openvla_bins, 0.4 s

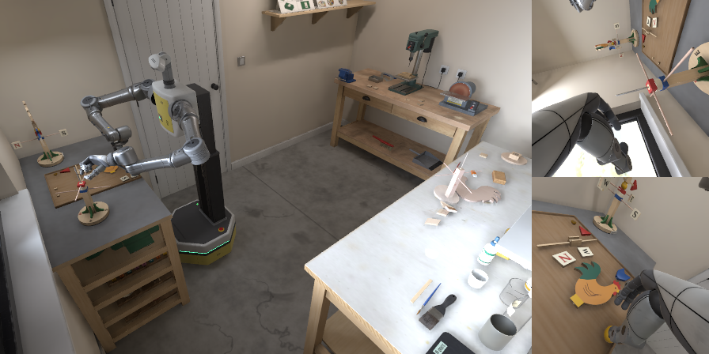R -951 -130 2078, 4 82 57, -79 -32 53, 37, tips 14 24 134, 26 77 136, 7 78 135, -11 43 72. L -873 -5 1502, -64 70 -33, 75 48 -45, 13, tips 16 -31 122, 18 -71 124, 7 -47 80, -11 -44 71. Base. Camera 2081, 0 -81 -59

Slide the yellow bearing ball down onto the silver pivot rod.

145 134 144 131 141 146 92 128 128 128 128 128 128 128 128 128 128 128 128 128 128 128 128 128 128 31 128 128 128 128 128 128 128 128 128 128 128 128 128 128 128
